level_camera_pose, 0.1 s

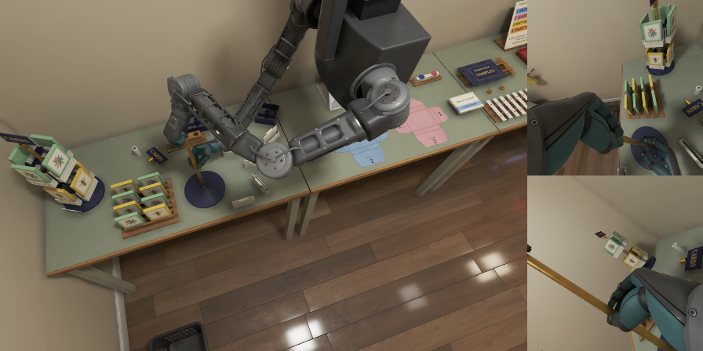R -291 1109 642, -19 -3 -98, -98 0 19, 8, tips 14 34 124, 23 57 125, 6 57 125, -10 43 55. L -295 905 635, 14 97 18, 65 -23 73, 3, tips 15 -37 124, 23 -50 124, 6 -60 126, -10 -43 56. Base. Camera 1311, -1 88 47, 100 1 0
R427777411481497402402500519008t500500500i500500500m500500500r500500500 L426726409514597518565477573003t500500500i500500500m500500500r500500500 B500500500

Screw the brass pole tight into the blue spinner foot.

R427778411481497402402500519000t504518494i499490496m500492496 L426727409514597518565477573000t498487496i500501500m500512495r500501501
